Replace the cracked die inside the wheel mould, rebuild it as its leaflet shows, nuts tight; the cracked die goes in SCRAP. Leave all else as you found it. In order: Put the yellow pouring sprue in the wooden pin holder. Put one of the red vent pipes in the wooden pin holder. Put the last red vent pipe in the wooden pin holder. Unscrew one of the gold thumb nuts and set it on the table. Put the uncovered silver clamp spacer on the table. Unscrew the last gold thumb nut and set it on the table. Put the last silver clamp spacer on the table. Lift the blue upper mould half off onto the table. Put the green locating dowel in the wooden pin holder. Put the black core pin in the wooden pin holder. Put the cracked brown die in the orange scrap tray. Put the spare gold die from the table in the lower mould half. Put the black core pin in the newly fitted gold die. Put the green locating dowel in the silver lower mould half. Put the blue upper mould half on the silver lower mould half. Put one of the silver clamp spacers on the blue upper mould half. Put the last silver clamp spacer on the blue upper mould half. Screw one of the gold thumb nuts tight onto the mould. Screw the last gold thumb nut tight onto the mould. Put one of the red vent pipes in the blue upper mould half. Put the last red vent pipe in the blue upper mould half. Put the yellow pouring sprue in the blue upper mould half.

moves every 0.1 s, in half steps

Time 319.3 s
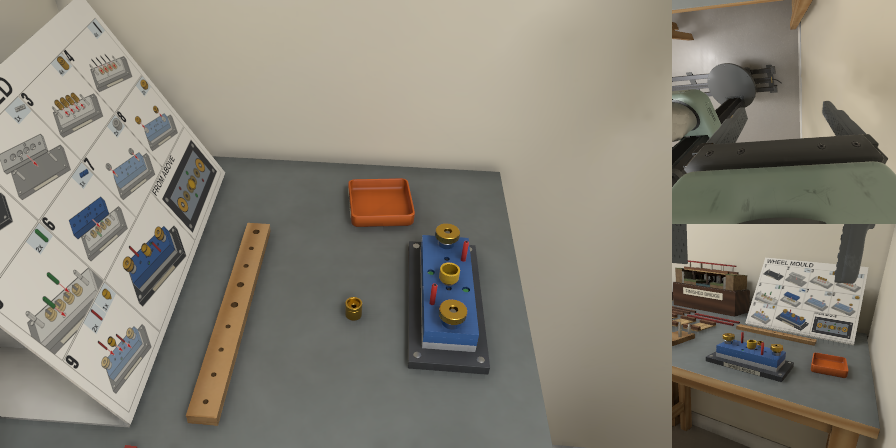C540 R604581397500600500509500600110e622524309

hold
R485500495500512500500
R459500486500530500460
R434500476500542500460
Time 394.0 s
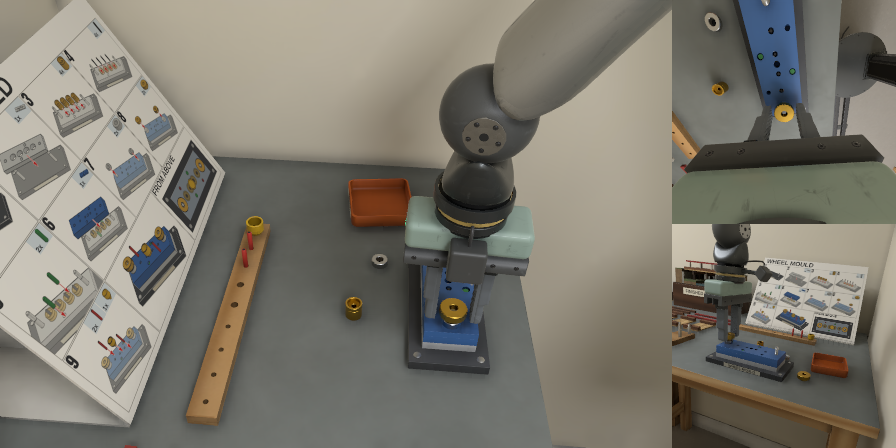C540 R530621355500600500599500484034e584491338

R500500500500616500500
R500500500500616500500
R500500500500600500466
R500500500500518500500
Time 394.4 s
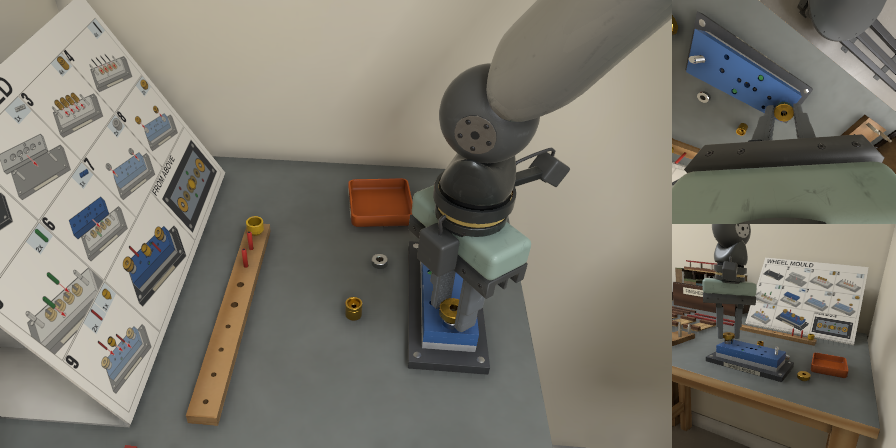C540 R530621355500600500553500415027e581492331

R500500500501430501500e510498526
R500500500501390501500
R500500500500382500500
R500500500500382500500
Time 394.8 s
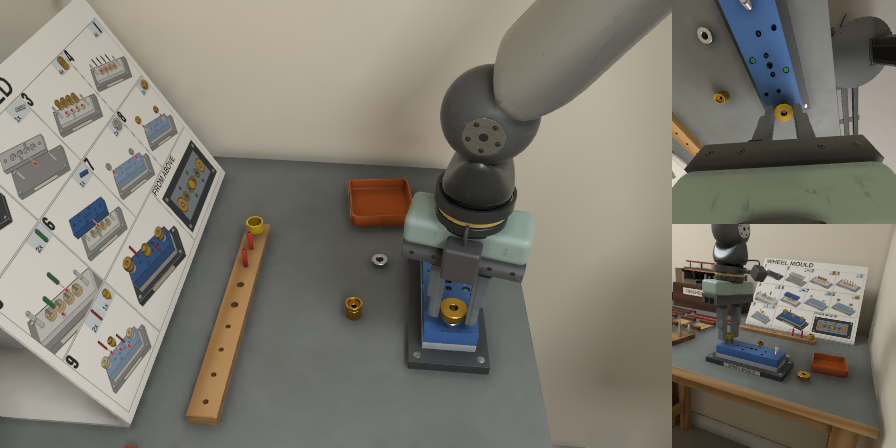C540 R530621355500600500598500480027e583491337

R500500500500382500500
R500500500500384500500
R500500500500384500500e514504542
R500500500500382500500
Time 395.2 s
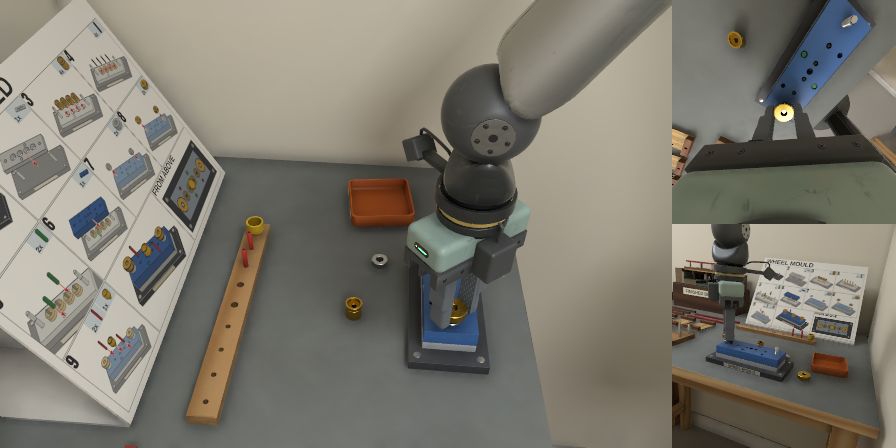C540 R530621355500600500583500555027e586492345

R499500501500384500500
R500500500500384500500
R500500500500384500500
R500500500500384500500
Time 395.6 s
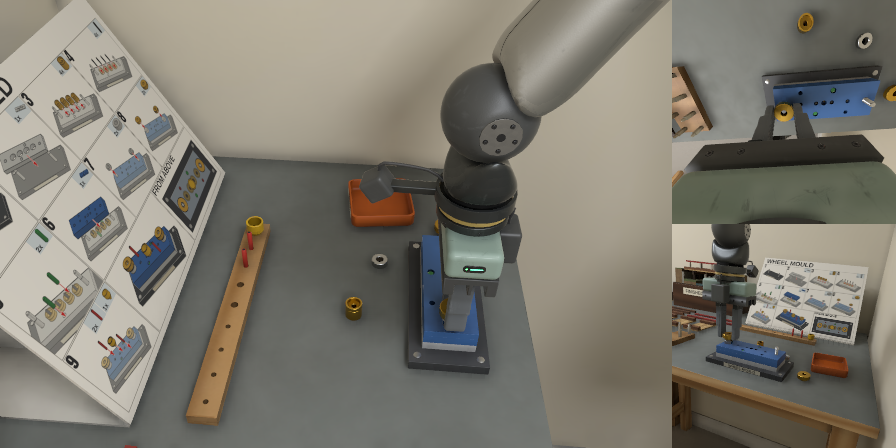C540 R530621355500600500498500600027e589493353

R500500500500384500500e514514544
R500500500500382500500
R499500499500384500500
R499500499500384500500
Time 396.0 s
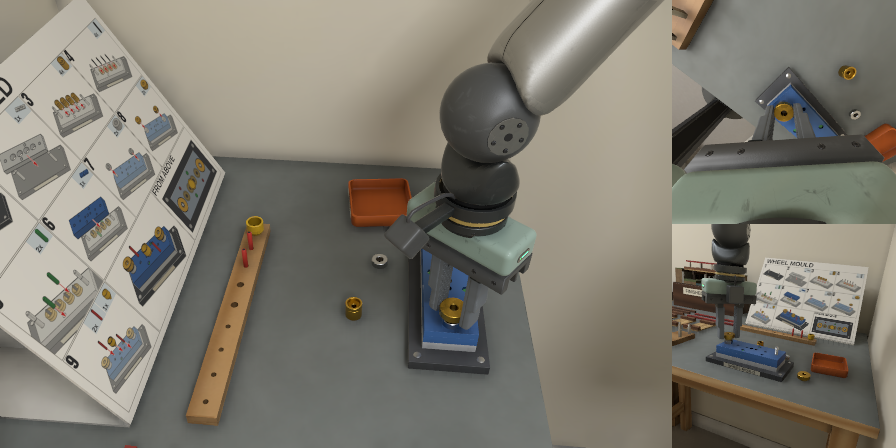C540 R530621355500600500420500561027e592497362

R499500499500382500500e517524547
R499500499500384500500
R500500500499384501500
R500500500499384501500
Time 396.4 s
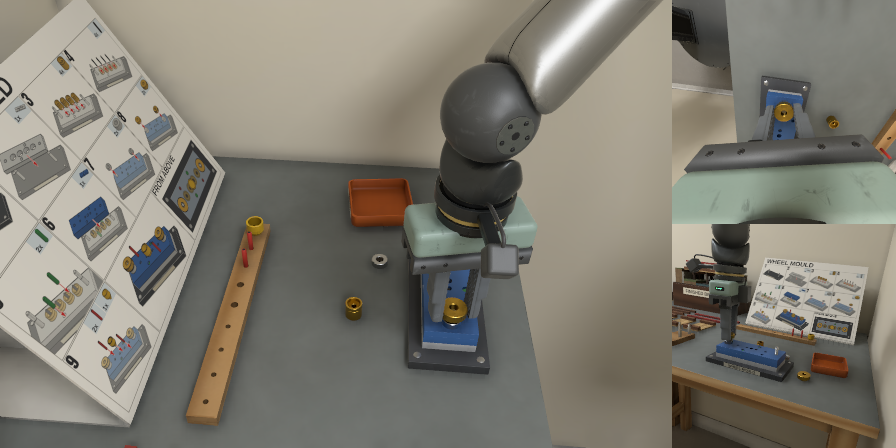C540 R530621355500600500403500475027e595502372

R501500499500384500500
R501500499500382500500e513536546
R501500499499400499510
R501500499499484499507
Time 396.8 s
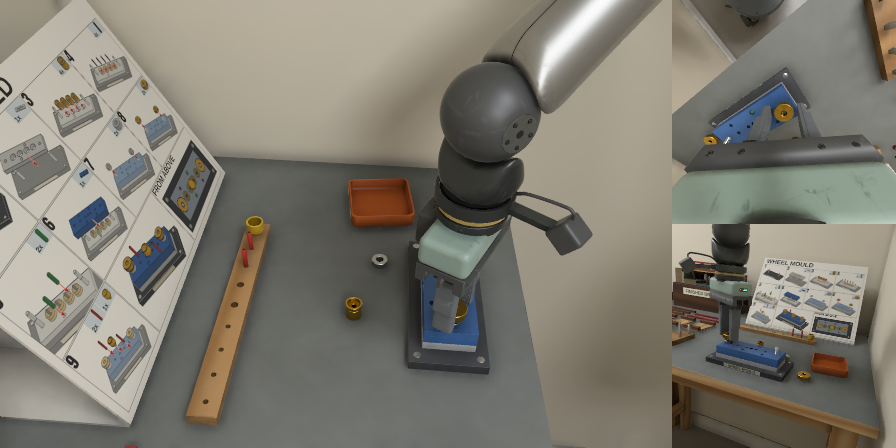C540 R530621355500600500445500417036e598509381

R500502500500572500500
R499500499500610500500
R500500500500616500500e487470460
R500500500500616500500
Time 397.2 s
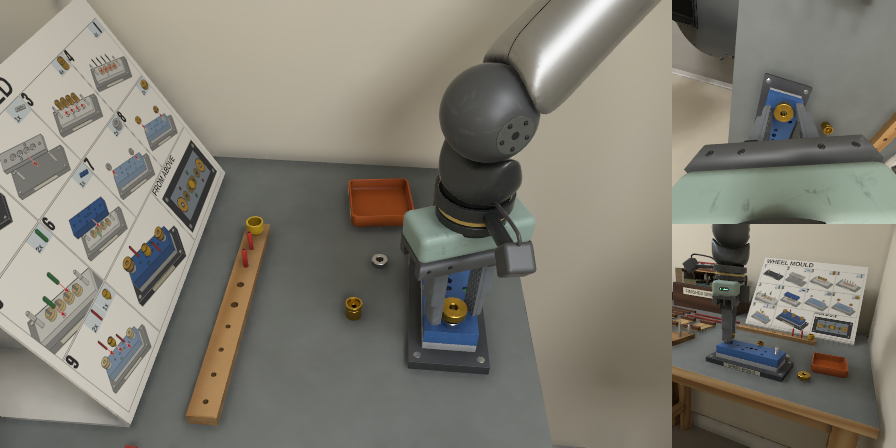C540 R530621355500600500404500472034e596503374

R500500500500616500500
R500500500500618500500
R500500500500618500500
R500498500500616500500e489482461
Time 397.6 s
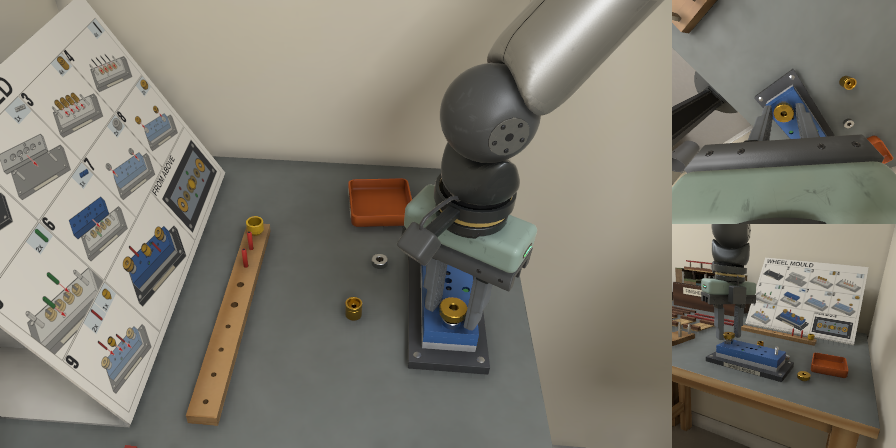C540 R530621355500600500425500567034e592497363

R500498500500616500500
R500500500500616500500
R500500500500616500500
R500500500500616500500
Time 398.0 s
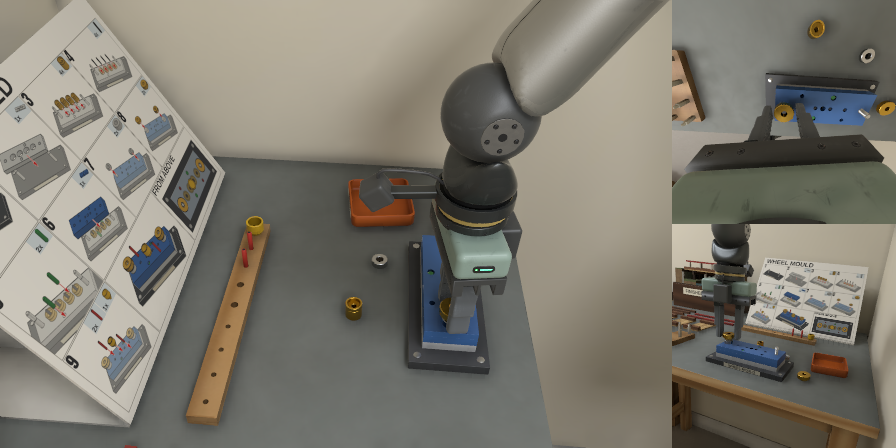C540 R530621355500600500505500600034e589494354

R500500500500616500500
R500500500500616500500e488494467
R500500500500616500500
R500500500500616500500
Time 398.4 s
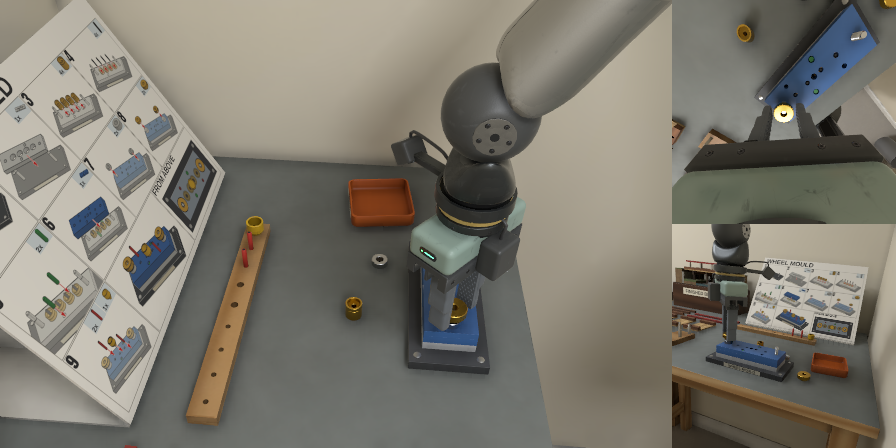C540 R530621355500600500581500558034e587492346

R499500499500616500500
R500500500500616500500
R500500500500616500500
R500500500500616500500e491498473
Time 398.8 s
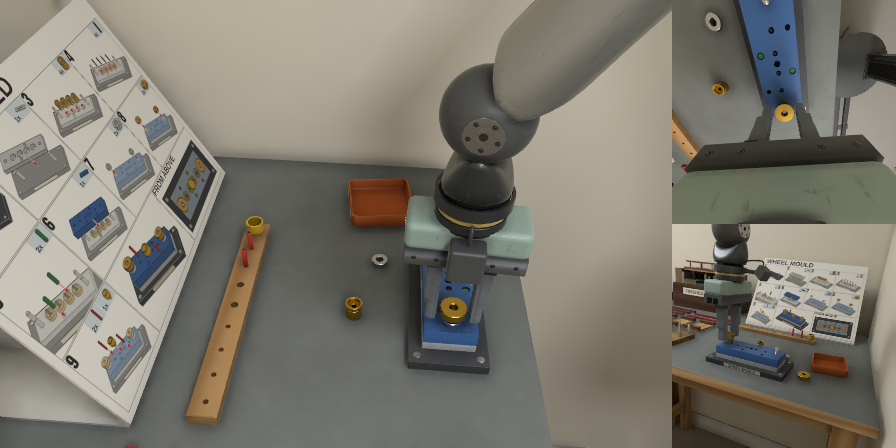C540 R530621355500600500596500473034e583491338

R500500500500616500500
R501500501500616500500
R501500499500608500500
R501500499500566500500
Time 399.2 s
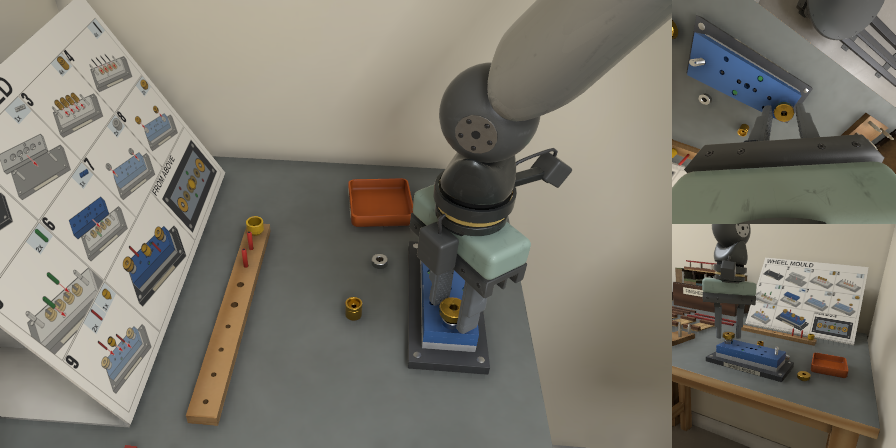C540 R530621355500600500546500411034e581491331

R500500500500522500500
hold
hold
R500500500501450501466
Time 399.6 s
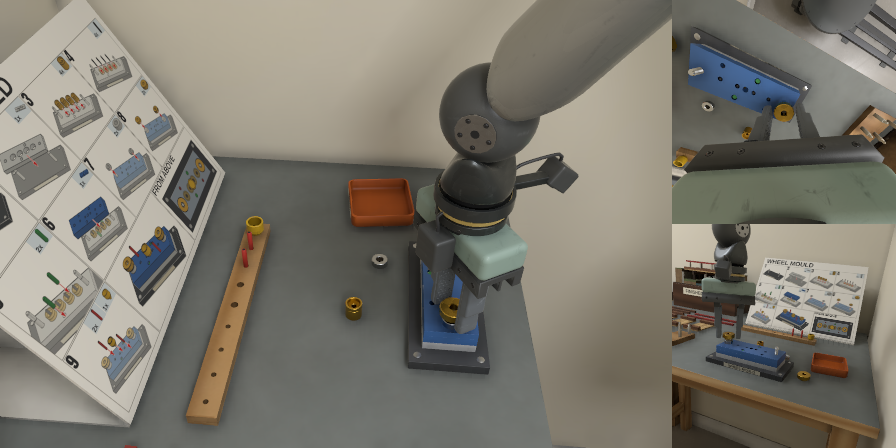C540 R530621355500600500547500412033e581491330

R500500500500400500500
R500500500500384500500
R500500500500384500500e514498539
R500500500500384500500
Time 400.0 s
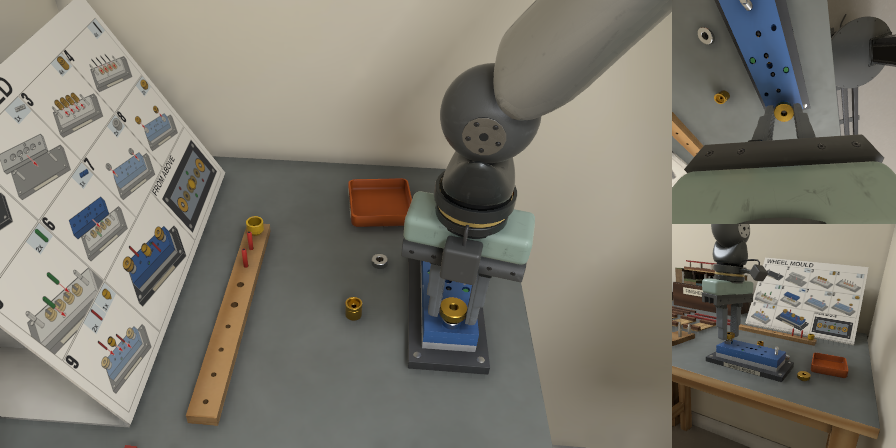C540 R530621355500600500598500480027e583491337

R500500500500382500500
R500500500500382500500
R500500500500384500500
R500500500500384500500e514506539
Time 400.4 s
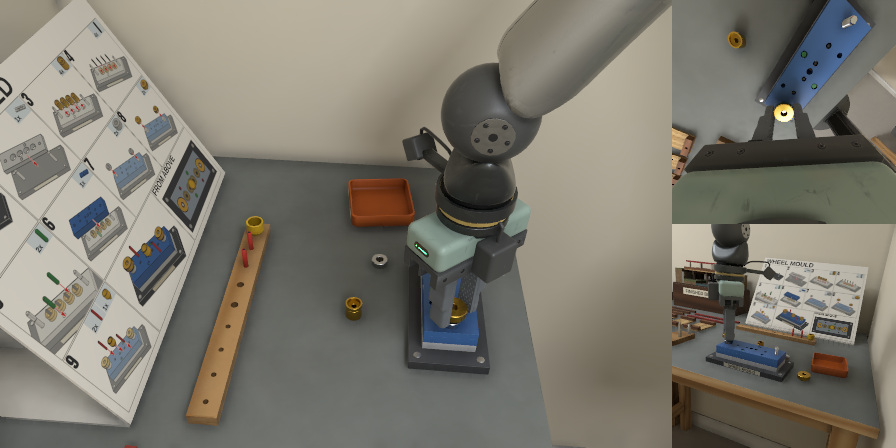C540 R530621355500600500577500564027e586492344

R500500500500384500500
R500500500500384500500
R500500500500384500500
R500500500500384500500e514512542
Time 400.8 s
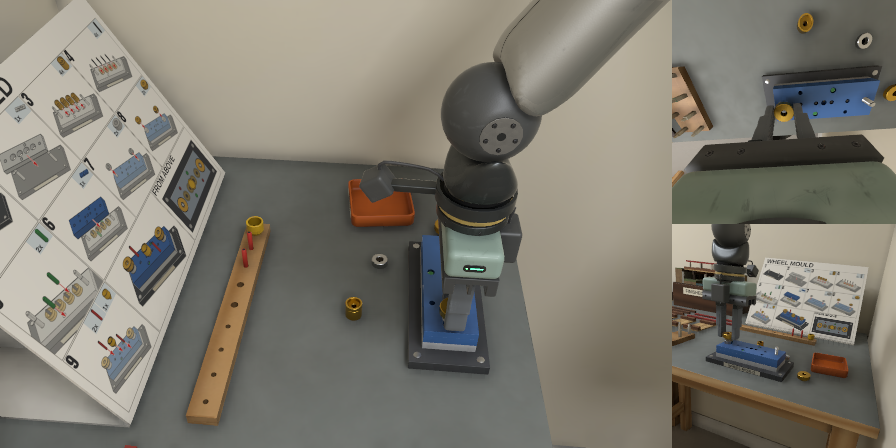C540 R530621355500600500498500600027e589493353

R500500500500384500500
R500500500500384500500
R499500499500384500500
R499500499500382500500e515520546
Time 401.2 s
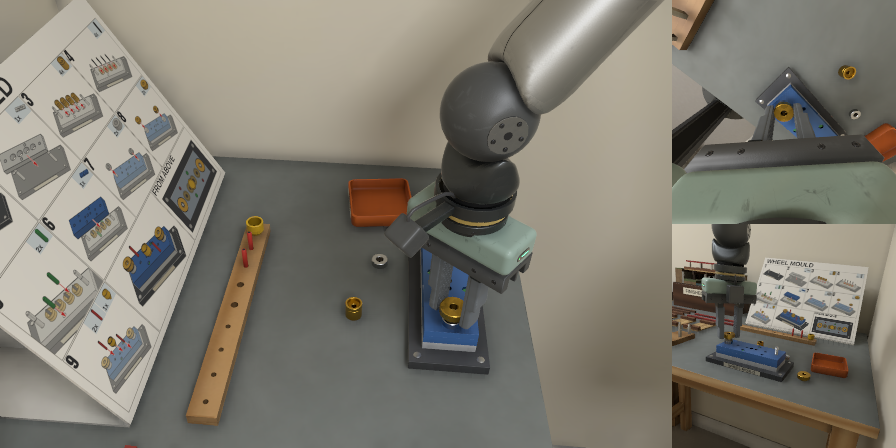C540 R530621355500600500421500561027e592497362

R499500499500382500500
R500500500500384500500
R500500500500384500500
R500500500500384500500e515530549
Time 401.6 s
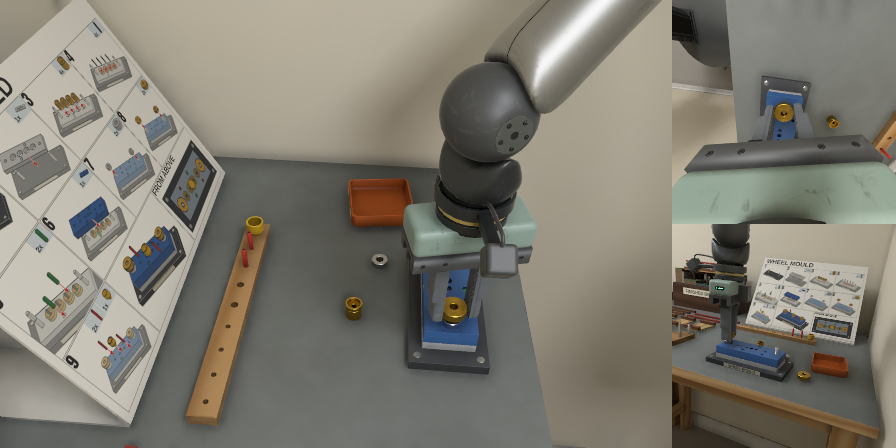C540 R530621355500600500401500487027e595502372

R500500500500384500500
R501500499500384500500
R501500499500398500510
R501500499499480499507
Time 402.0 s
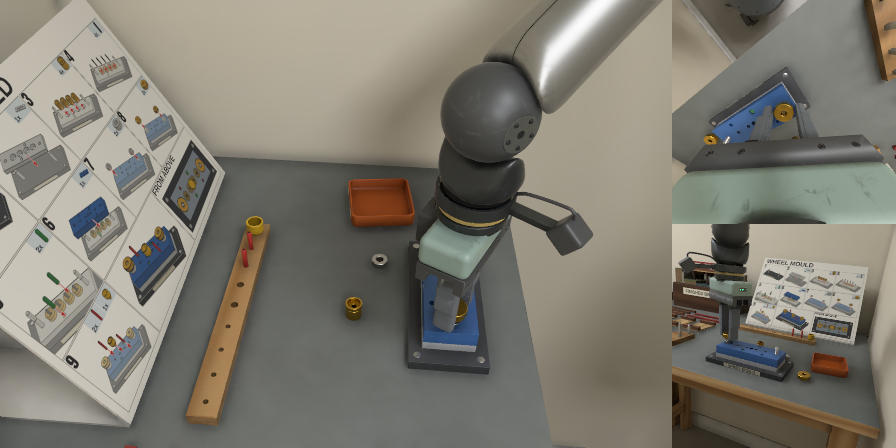C540 R530621355500600500445500416036e598508381

R500500500499570499500e495484480
R499500499500608500500
R500500500500614500500
R500500500500614500500
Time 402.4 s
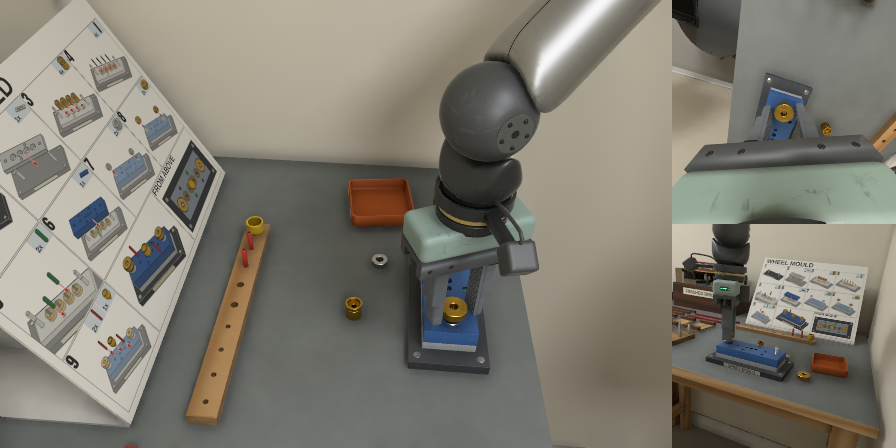C540 R530621355500600500402500481034e596503374

R500500500500614500500e487474460
R500500500500614500500
R500500500500614500500
R500498500500614500500
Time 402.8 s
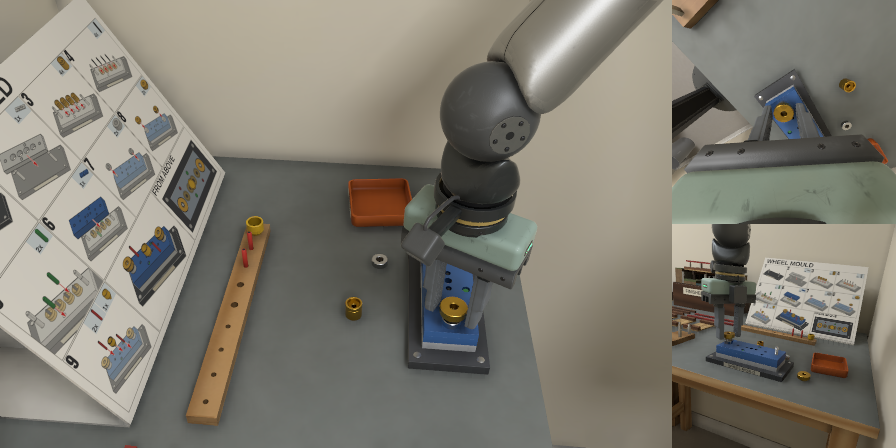C540 R530621355500600500422500563034e593498364

R500498500500614500500
R500500500500612500500e487486463
R500500500500612500500
R500500500500614500500
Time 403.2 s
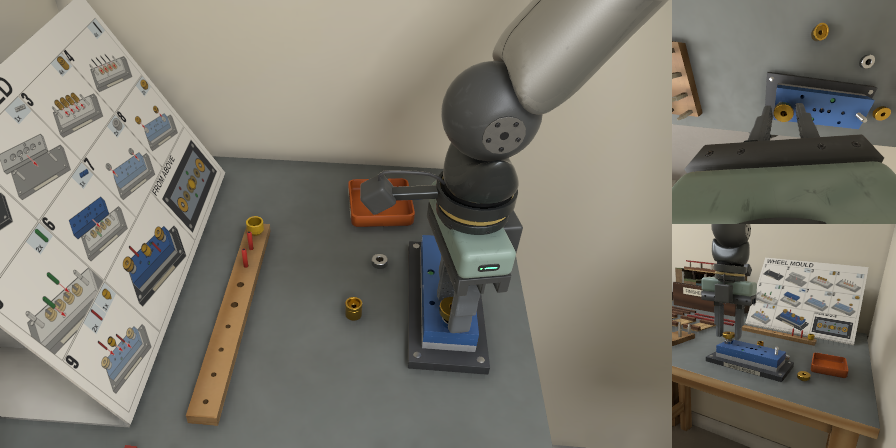C540 R530621355499600500488500599034e590494355

R500500500500614500500
R500500500500614500500
R500500500499612499500e488494470
R500500500499614499500
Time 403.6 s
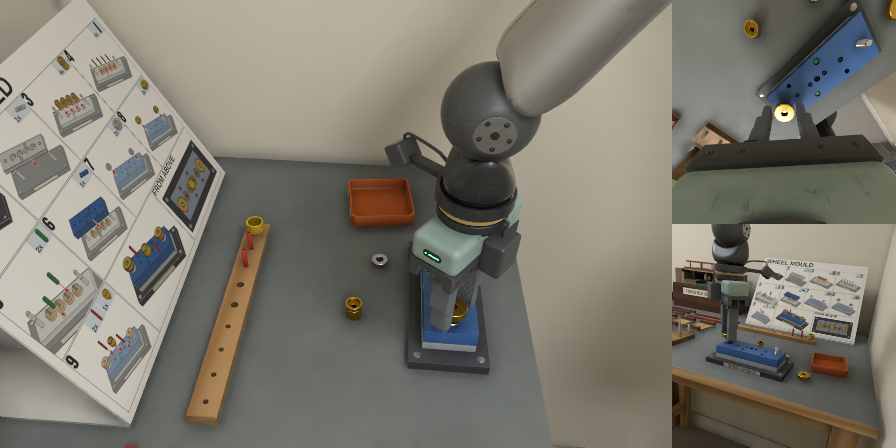C540 R530621355500600500576500565034e587492347

R501500501500614500500
R500500497500614500500
R500500500500614500500e488498470
R499500501500612500500
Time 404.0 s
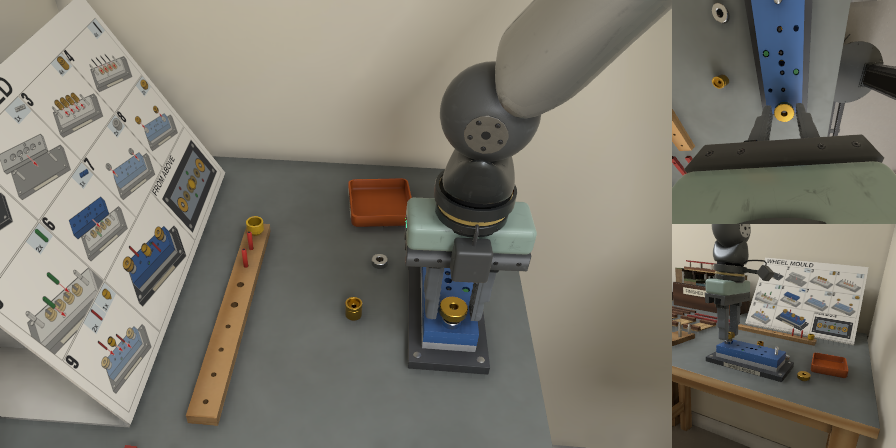C540 R530621355500600500599500483034e584491339

R500500500500612500500
R501500499500614500500
R500500500500614500500
R500500500500614500500e488502470
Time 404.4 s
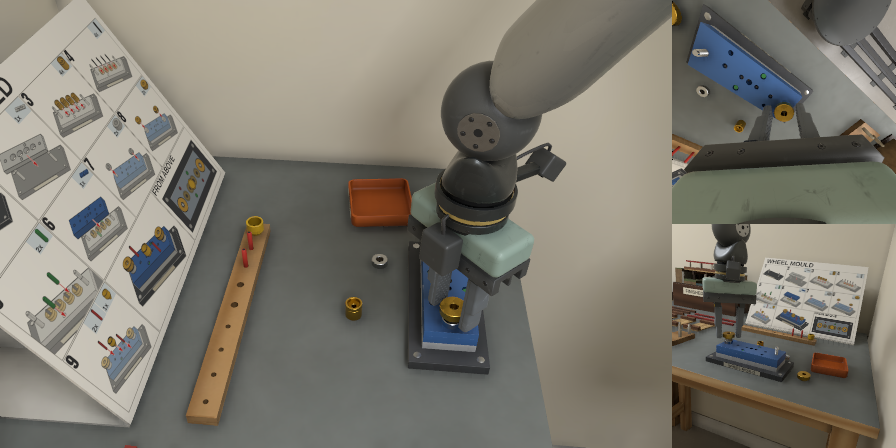C540 R530621355500600500550500413034e582491331

R500500500500596500466
R500500500501516499500
R500500500501430499500
R500500500500392500500
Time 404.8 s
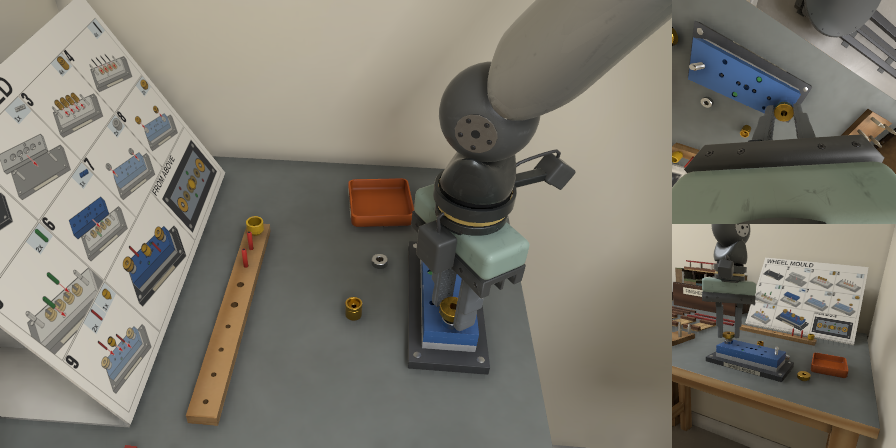C540 R530621355500600500556500417027e581491330

R500498500500384500500
R500498500500386500500e517498539
R500498500500386500500
R500498500500386500500
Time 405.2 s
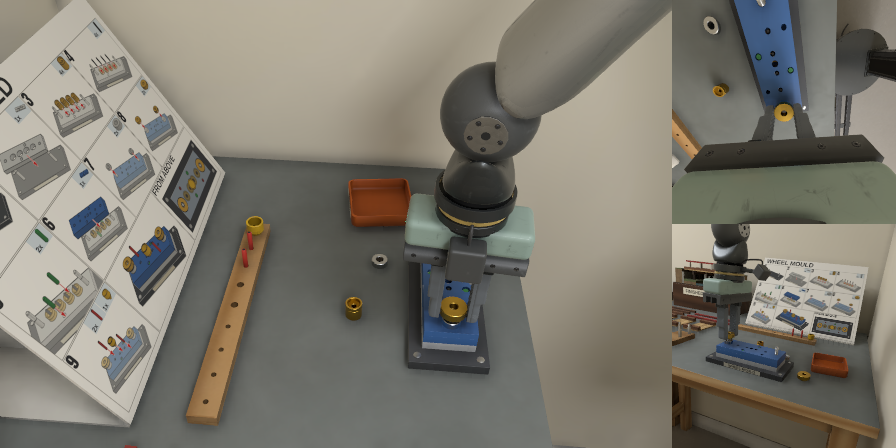C540 R530621355500600500600500491027e584491338

R500498500500386500500
R500498500500386500500
R500498500500386500500
R499498501500386500500e516506540
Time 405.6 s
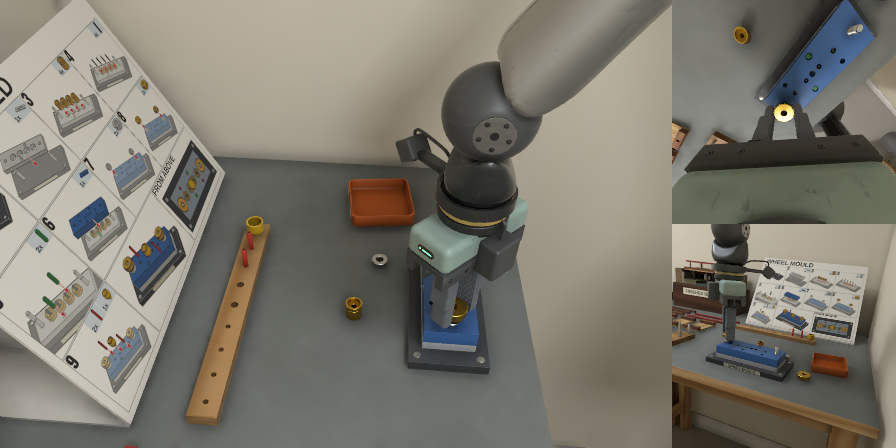C540 R530621355500600500571500571027e587492345

R499498501500386500500
R499498501500388500500
R500498500500386500500
R500498500500386500500
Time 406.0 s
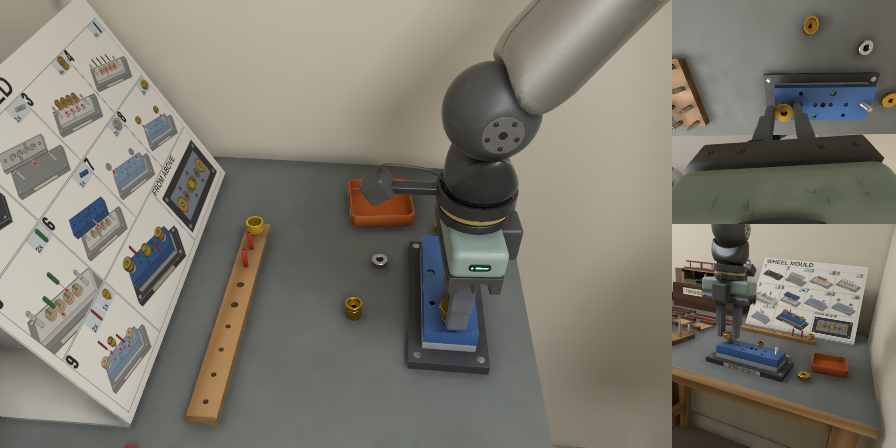C540 R530621355500600500502500600027e590493353

R499498499500388500500e515514543
R499498499500386500500
R499498499500386500500
R499498499500386500500
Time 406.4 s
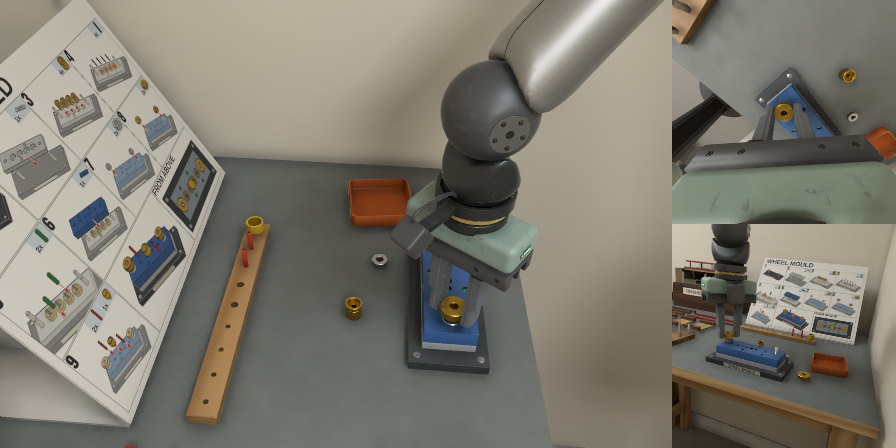C540 R530620355500600500418500557027e593497363

R499496499500386500500
R499496499500386500500e515524546
R499496499500386500500
R500496500500386500500
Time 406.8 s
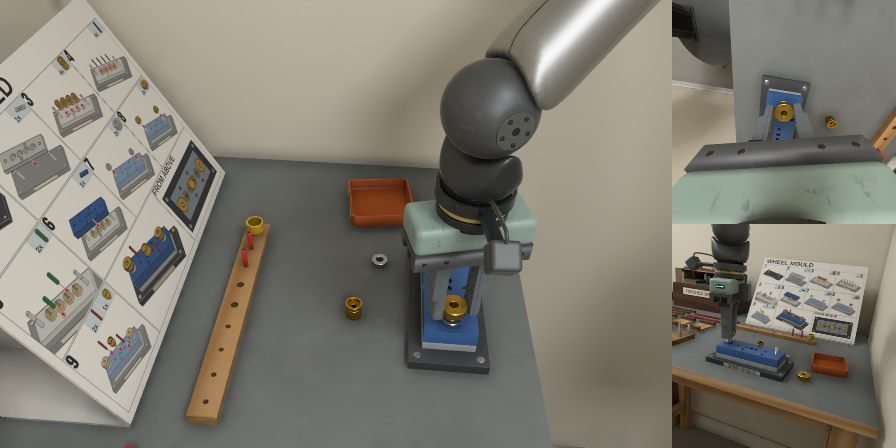C540 R530620355500600500404500473027e596502372

R501500499500386500500
R501502499499388499500
R500502500499396499500e511536544
R500500500500434500500
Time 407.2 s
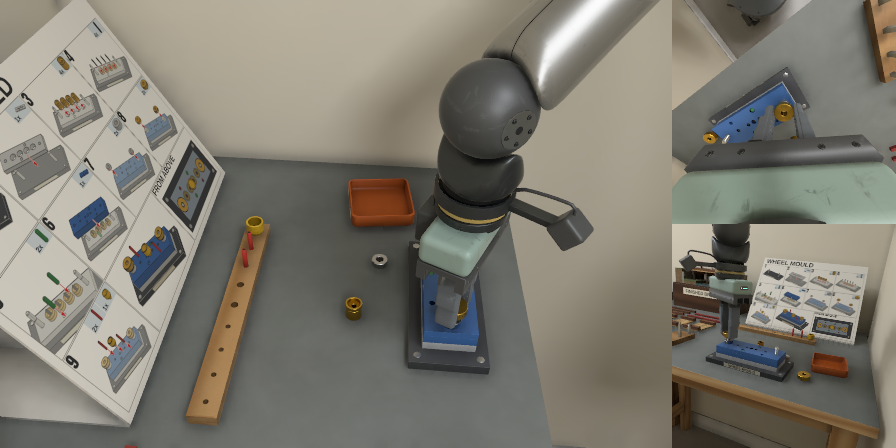C540 R530620355500600500452500412027e598509381

hold
R501500499500496500500
hold
hold
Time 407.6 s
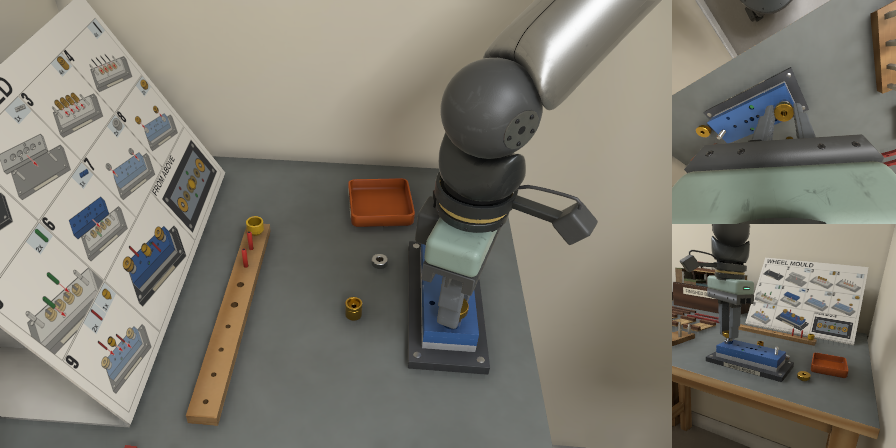C540 R530620355500600500456500410027e599509382

R500490500
R494482500500508500500
R465484500500542500500
R432496500500576500500
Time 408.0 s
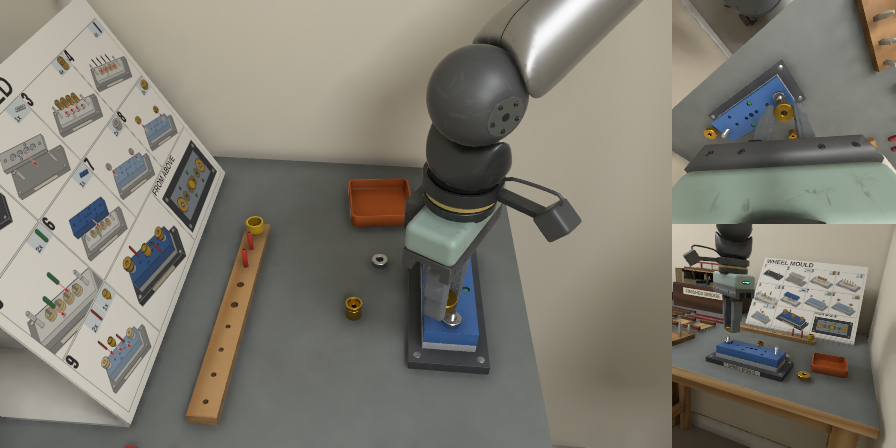C540 R525617355500600500437500422027e597508380

R416526501500590500500e427524478
R422554501500594500500e421540480
R448570502501594501500e430536478
R473570500501586501500
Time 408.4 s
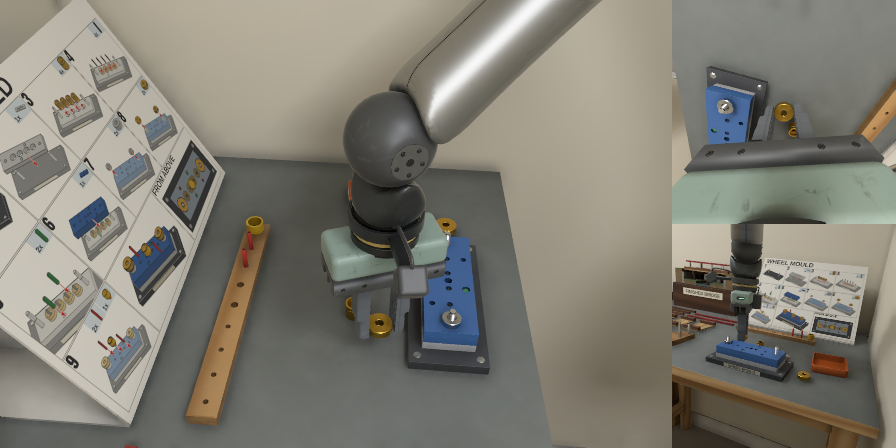C540 R511629355501600500402501482027e581515375

R490546501501554501500
R497520500
R500504500
hold
hold
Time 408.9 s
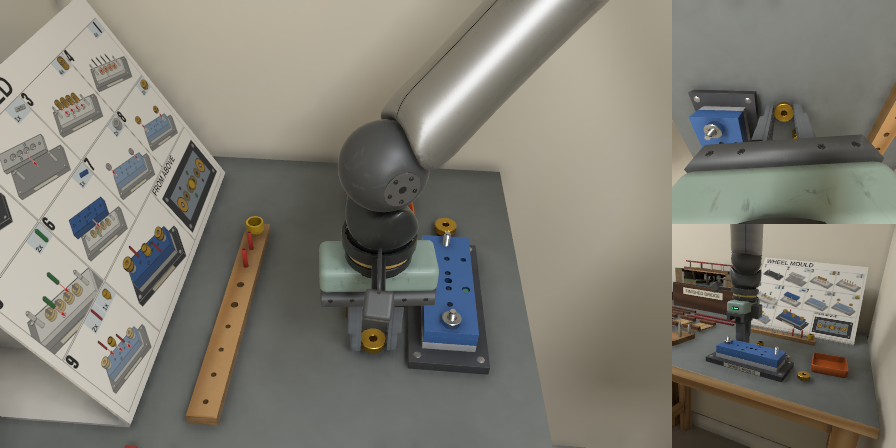C540 R510634355500600500400500498027e577517374

R500502500500500500510
hold
R500500500
hold
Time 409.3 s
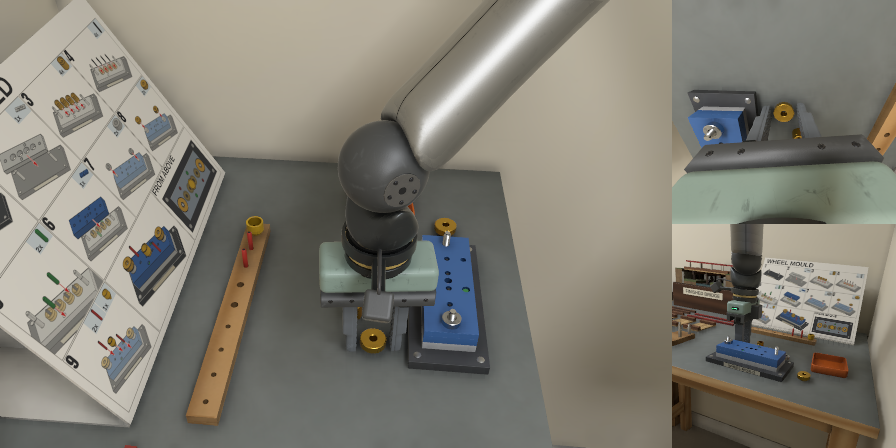C540 R510634355500600500400500498037e577517374

R500496500
R500484500
R503468500500506500500
R513448499499540501500
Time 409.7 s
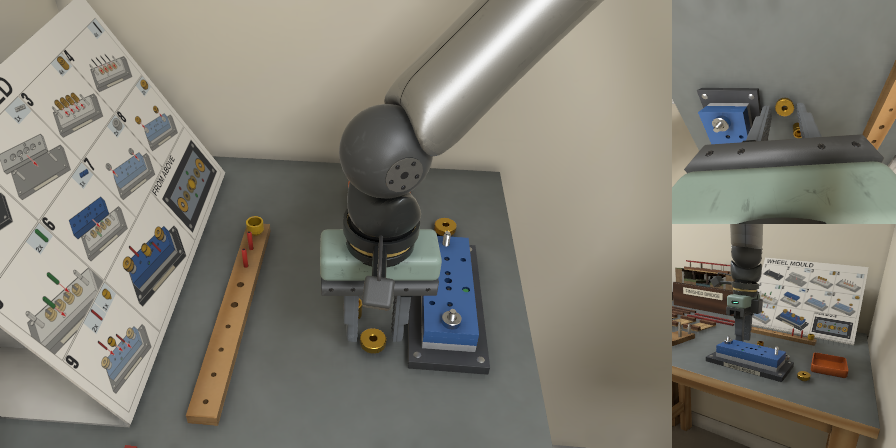C540 R511629355500600500400500504037e579515373

R527438500500576500493
R555444498500592500500
R575460498500594500500
R576484500499594499500
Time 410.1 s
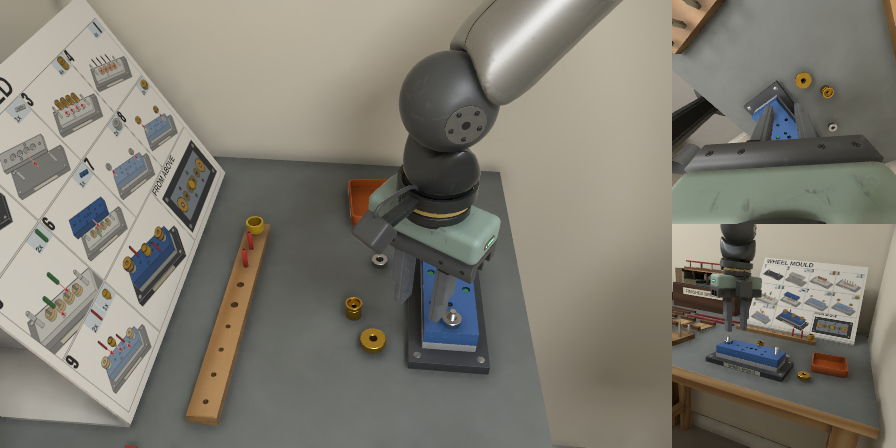C540 R523618355499600500426499567030e589499363

R564504498499586499500e528466468
R537512498500552500500
R511510500500518500500
hold
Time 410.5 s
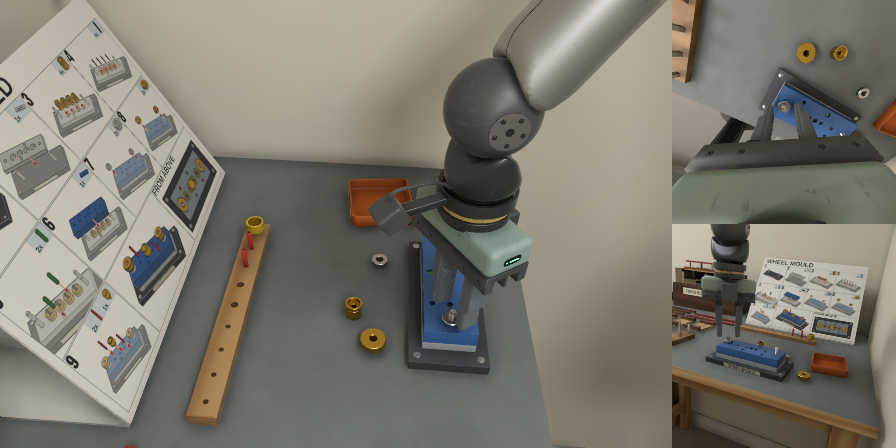C540 R530620355499600500452500588030e592495359

hold
hold
hold
R500496500
hold
